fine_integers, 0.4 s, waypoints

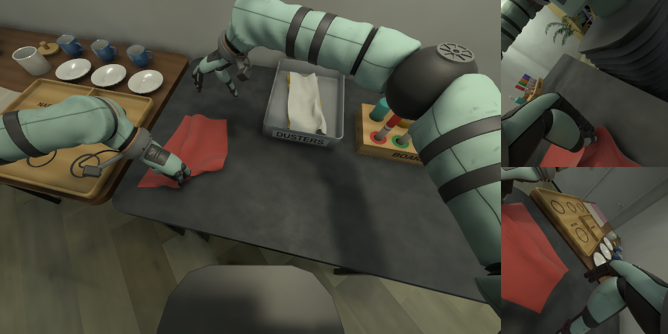R 606 90 102, 9 -2 -100, 23 97 0, 81, tips 13 -11 103, 18 88 105, 4 89 106. L 387 171 29, 4 -3 -100, 26 97 -1, 0, tips 12 -28 104, 14 -41 105, 3 -38 105. Base. Head 0 49. Camera 182 2 468, 48 0 -88, 0 -100 0
60572,8982,10208,3498,30331,-176,8060,1277,-1087,10306,1766,8770,10472,362,8900,10560,38662,17102,2888,4008,30697,-307,0,1203,-2839,10430,1437,-4071,10477,279,-3826,10492,0,0,0,16,8508

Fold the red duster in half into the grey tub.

60613,8798,10235,3496,30330,-174,8060,1289,-1018,10390,1763,8888,10465,370,8841,10544,38763,16896,2831,4006,30700,-311,0,1411,-4448,9892,1644,-2966,9998,390,-3308,10214,0,6,-1,31,8513
